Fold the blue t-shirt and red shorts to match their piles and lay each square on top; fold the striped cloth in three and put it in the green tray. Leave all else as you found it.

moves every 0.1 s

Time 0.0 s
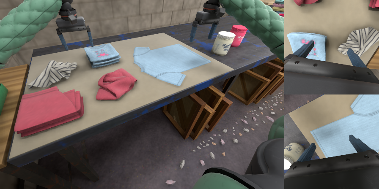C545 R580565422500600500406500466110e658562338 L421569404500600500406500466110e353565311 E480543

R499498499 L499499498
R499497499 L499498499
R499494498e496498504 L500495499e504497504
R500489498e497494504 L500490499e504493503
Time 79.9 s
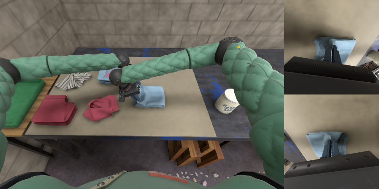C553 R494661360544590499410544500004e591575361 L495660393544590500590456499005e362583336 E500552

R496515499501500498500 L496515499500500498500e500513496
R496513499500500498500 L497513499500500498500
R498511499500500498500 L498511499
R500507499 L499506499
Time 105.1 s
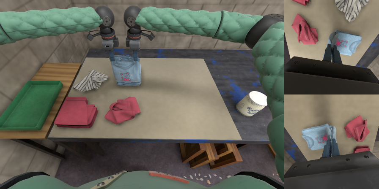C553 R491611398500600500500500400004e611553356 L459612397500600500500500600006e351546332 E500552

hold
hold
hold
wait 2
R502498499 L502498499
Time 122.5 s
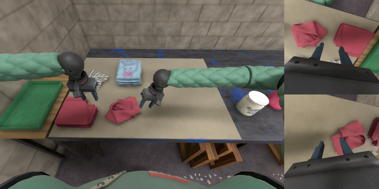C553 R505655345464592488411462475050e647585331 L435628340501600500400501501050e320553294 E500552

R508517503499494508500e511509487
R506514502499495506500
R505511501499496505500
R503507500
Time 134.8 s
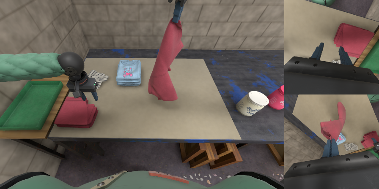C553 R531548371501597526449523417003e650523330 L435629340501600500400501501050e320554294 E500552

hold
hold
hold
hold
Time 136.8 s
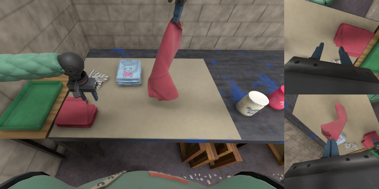C553 R531548371501597526449523417003e650523330 L435629340501600500400501501050e320554294 E500552

hold
hold
hold
hold
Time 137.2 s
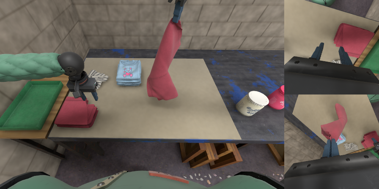C553 R531548371501597526449523417003e650523330 L435629340501600500400501501050e320554294 E500552

hold
hold
hold
hold
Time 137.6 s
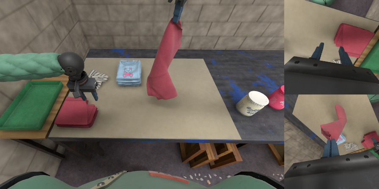C553 R531548371501597526449523417003e650523330 L435629340501600500400501501050e320554294 E500552

hold
hold
hold
hold
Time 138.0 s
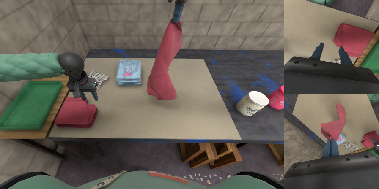C553 R531548371501597526449523417003e650523330 L435629340501600500400501501050e320554294 E500552

hold
hold
hold
hold
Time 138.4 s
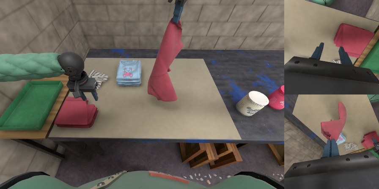C553 R531548371501597526449523417003e650523330 L435629340501600500400501501050e320554294 E500552

hold
hold
hold
hold
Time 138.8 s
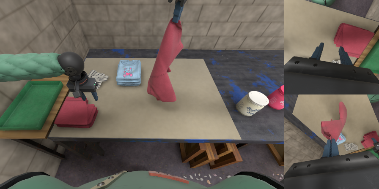C553 R531548371501597526449523417003e650523330 L435629340501600500400501501050e320554294 E500552

hold
hold
hold
hold
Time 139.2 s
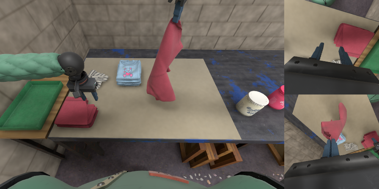C553 R531548371501597526449523417003e650523330 L435629340501600500400501501050e320554294 E500552

hold
hold
hold
hold
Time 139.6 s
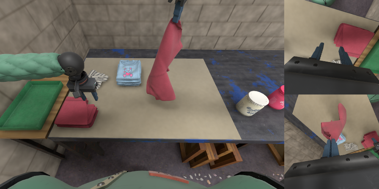C553 R531548371501597526449523417003e650523330 L435629340501600500400501501050e320554294 E500552

hold
hold
hold
hold
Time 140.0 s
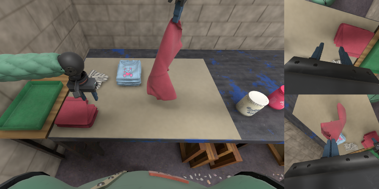C553 R531548371501597526449523417003e650523330 L435629340501600500400501501050e320554294 E500552

hold
R501498498500499500500
L502498500
R501499499500497500500 L503498501501502499500
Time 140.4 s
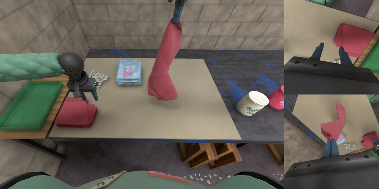C553 R531548371501597526450523416003e650523330 L436629340501600500400501501050e320554294 E500552

R502499499500496499500e499501501 L503497501501503498500
R502498499499496499500e499500501 L504497501501503498500
R501497498499495499500 L504497501501503498500
R501498498500494499500 L505497502502504497500
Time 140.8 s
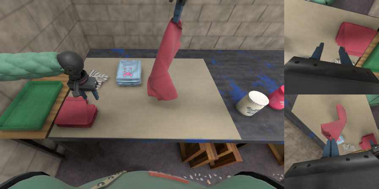C553 R531548371500597525455522414003e650523329 L437628341503600501400503505050e320554294 E500552

R502498498500493499500 L505497503502504496500
R502498499500493499500 L506497503501505496500
R502498499499492499500 L507497503501505496503
R502498499499491498500 L507496503502506496500
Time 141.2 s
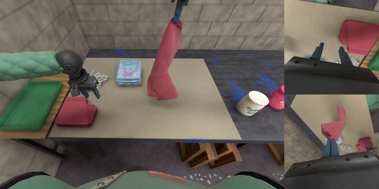C553 R531548371499597524465523409003e651523329 L439627343509600503401509512050e319554293 E500552

R502498498499490498500 L507496504503506495500
R502498498499490498500 L508496504503507495500
R502498498499489498500 L508496505502507494500
R503498499499488498500 L509496505502508494500
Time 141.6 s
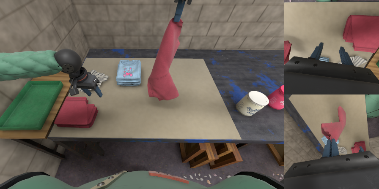C553 R531548371499597523480522405003e651524329 L441626345517598505404515522053e318555292 E500552

R503498499499488498500 L509496505503508494500
R502498499499488497500 L510495505503508494500
R502498498499487497500 L510495506503509493503
R502498498499486497500e499502502 L510495506503509493500e501500502
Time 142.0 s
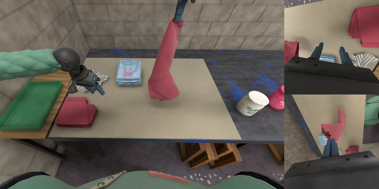C553 R532548371499598521498521402003e650525330 L445625348526596506409523534053e318555291 E500552

R502497498499486498500 L510495506503509492500e501499502
R502497498499485498500 L511495506503510492500
R503498499498485497500 L512495506503510492504
R503497499498485497500e497502504 L513495506503510492500
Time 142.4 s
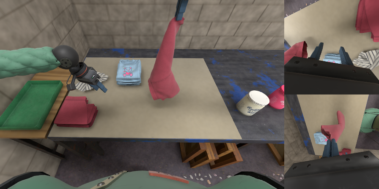C553 R532547371499598518520518404003e651525330 L449622351538592505418531548053e318555290 E500552

R502498499499484497500 L512496506504510492505
R502498498499484497500 L512495506504511492500
R502499498499484496500 L512496506504511492500
R503498498498484497500 L513495506504511492500
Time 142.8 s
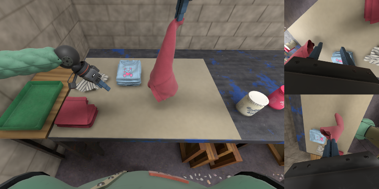C553 R533547371500599516541515410003e650526330 L454622354548587503430537561058e318557291 E500552

R503498499498483497500 L513495506504511491500
R503498499499483497500e498501502 L513495506504510491500
R502498498499483497500e499492499 L514496506506509491500
R502497498499483498500e501487496 L514496506508508491500
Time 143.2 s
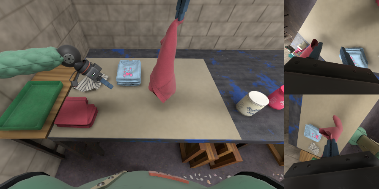C553 R533547371500599514560511421003e650525330 L458621356558582500443540571058e319559292 E500552

R502497498499483498500 L513495505509507491500
R503497498500483498500 L513495505509506490500
R503498499500483498500 L514496506510506490500
R503498499499484499500e499505502 L514497505509506491500
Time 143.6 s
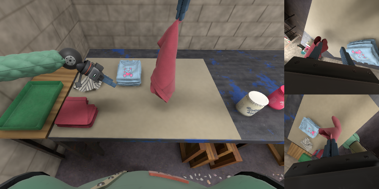C553 R534547371500599513580508440003e651524329 L464620360570571504457537583058e319562292 E500552

R502499499499484499500 L514496505509506491500
R503498498499484498500 L513496505509506491500
R502498498500484498500 L513496505509506491500
R502497498500485498500 L513496504509506491500
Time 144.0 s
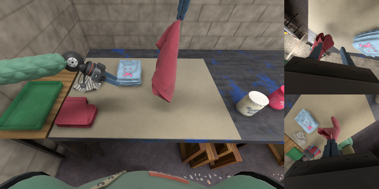C553 R534547371500599512591505460003e651525329 L469619362579561506469530590058e320567292 E500552

R502497499500486499500 L512496504508506491500
R502497499499486499500 L512496504508505491500
R503498499499486498500e498504503 L512496504508505492500
R502499498499486498500 L512497503508505493500
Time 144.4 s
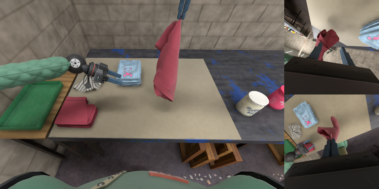C553 R535546371500599511598503479003e651526330 L473618364586551506480523595058e321572293 E500552

R502498498500487499500e498502502 L512497503507505493500
R502498498500488499500e499494499 L511497503507504493500
R503498499500489499500e500487496 L510497503507504493500
R502498498499489499500 L509497502506504493500
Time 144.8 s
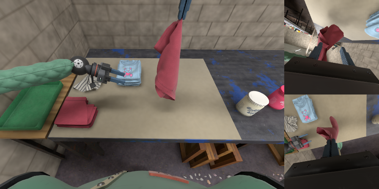C553 R535546371500599510600501497003e651523328 L478617366591541505488515598058e323579294 E500552

R502498498499490499500 L509497502506504494500
R502498499500490499500 L509498502505504495500
R502498500500491499500 L509498502505503495500
R502498499500492499500 L508498501504503495500
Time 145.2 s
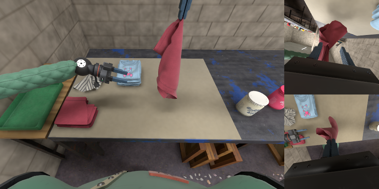C553 R535546371500600509599499511003e651523328 L481616367594534502495508600058e325586295 E500552

R502498498500493499500e498501502 L507497500504503496500
R501498498500494499500 L506497500504503497500e507511506
R501498498500495500500 L506498500504502497500e507510506
R501497498500495500500 L505498501503501497500
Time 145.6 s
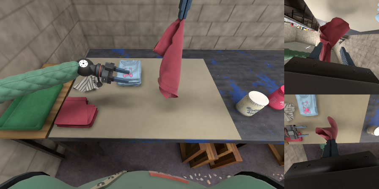C553 R535546371501600509598498519003e651523328 L483616368596529500499503600058e327590296 E500552

R502498498500496500500 L504499501502501497500
R501498499500497500500 L503498500
R501499499500498500500 L503499499501501499500
hold
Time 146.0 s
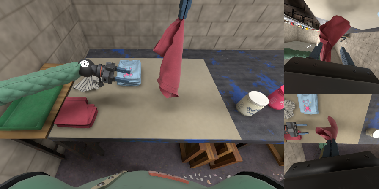C553 R535546371500600509597498524003e651523328 L484616368597526500500500600058e328592296 E500552

R501498498500499500500
L501498499
hold
hold
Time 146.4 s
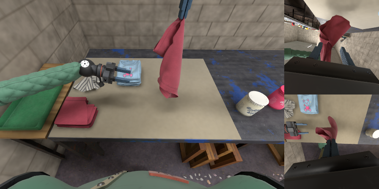C553 R536546370500600509597498525003e651523328 L484616369597526499501500600058e328593296 E500552

hold
hold
hold
hold
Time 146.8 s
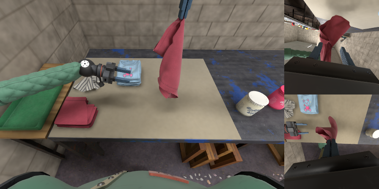C553 R536546371500600509597498525003e651523328 L484616369597526499501500600058e328593296 E500552

hold
hold
hold
hold
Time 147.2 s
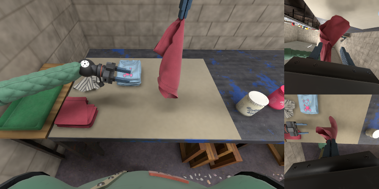C553 R536546370500600509597498525003e651523328 L484616369597526499501500600058e328593296 E500552

hold
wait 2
L502498499
L506496499500502500500
L510494499500504499500
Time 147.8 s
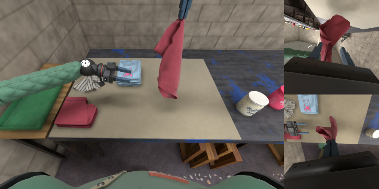C553 R536546371500600509597498525003e652523328 L486615369597526498502500600058e329593297 E500552

L514493500500505499500
L518492501500506498500
L521491501500507498500
L523491500500508498497e522510525
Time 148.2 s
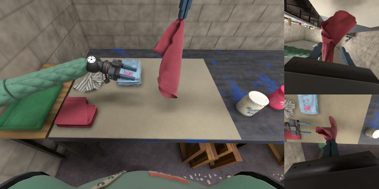C553 R536546371500600509597498525003e651523328 L493613369597523489512500599058e334597303 E500552

L524491499500509498500e524509527
L526492499500510498500e527512528
L527493499499510498500e530515528
L528494499499510498497e532515527
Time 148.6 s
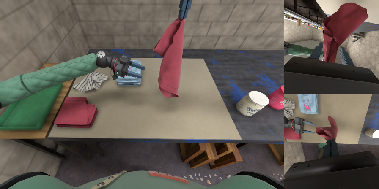C553 R535546370500600509597498525003e651523328 L503610369595520475525501597052e343600313 E500552

L529496498500510497500e532514526
L528498498500508498500
L526500497500505499500
L525500494
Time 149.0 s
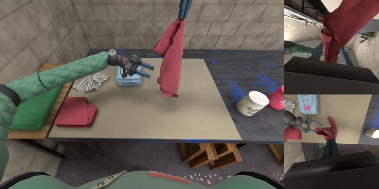C553 R535546370500600509597498525003e651523328 L514610368592517465535500594052e354604322 E500552

L524502491
L522502490e516505511
L520503490e514504510
L517503491e513505508
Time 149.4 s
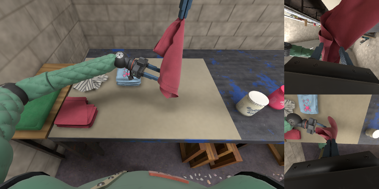C553 R535546370500600509597498525003e651523328 L523611365592517465535500594052e360606326 E500552

L514503491e512506506
L511502492e510505505
L506501495
hold
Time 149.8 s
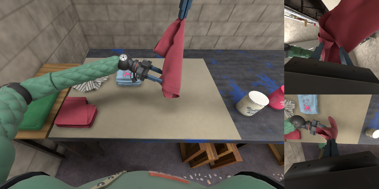C553 R535546370500600509597498525003e651523328 L527612363592517466535500594052e362607328 E500552

hold
hold
hold
hold
